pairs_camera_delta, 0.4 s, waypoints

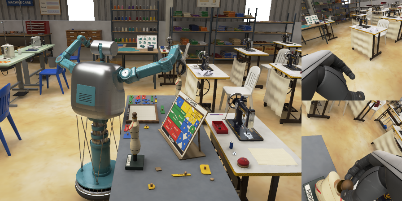R 251 -238 2316, -18 95 24, 86 3 52, 18, tips 14 28 124, 23 61 125, 6 61 124. L -508 -455 2629, 54 83 12, -27 31 -91, 19, tips 15 -23 124, 16 -71 125, 7 -43 74. Base. Camera 854, 1 -94 -33

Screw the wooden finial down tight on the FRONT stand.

R: position x=+2 y=+0 z=-2 rotation rx=-0.8 ry=+48.1 rz=+16.6 grip=-15 thumb thumb_x=+4 thumb_y=+11 thumb_z=-3 index index_x=+0 index_y=-2 index_z=+0 middle middle_x=+0 middle_y=-2 middle_z=-1 | L: position x=+0 y=+0 z=+1 grip=+1 thumb thumb_x=+0 thumb_y=+0 thumb_z=+0 index index_x=+0 index_y=+1 index_z=+0 middle middle_x=+0 middle_y=+0 middle_z=+0
